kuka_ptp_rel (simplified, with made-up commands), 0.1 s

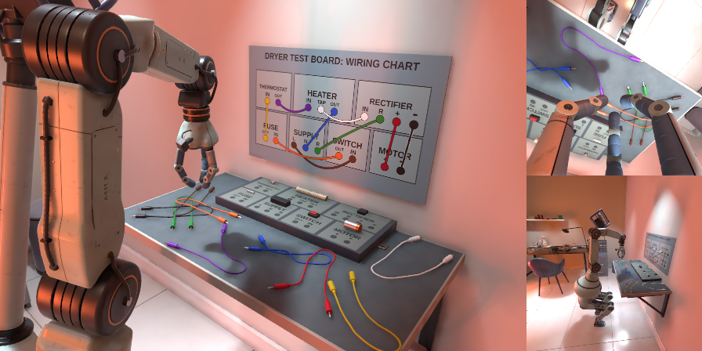R joints -26 -16 111 -6 73 -63, 322 122 160, 0 0 -100, 0 100 0, 21, tips 0 -19 147, 16 9 146, -16 9 146. Torso joints 19. Base. Camera -222 -545 505, 71 61 -36, 66 -75 1

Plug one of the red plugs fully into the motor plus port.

PTP_REL {A1 2.13, A2 -0.56, A3 0.58, A4 0.43, A5 0.12, A6 0.72}
GRIP(21.6)
